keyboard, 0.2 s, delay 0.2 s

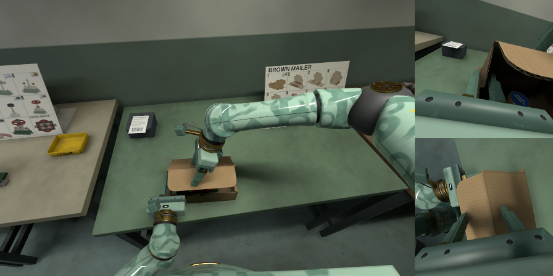R -40 485 272, -36 92 -17, -7 15 99, 71. L -129 561 284, -6 10 99, 100 2 6, 20. Base. Camera 671, 0 76 65, 100 0 0

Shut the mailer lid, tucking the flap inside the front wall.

R> x1 L> a26 r7 s16
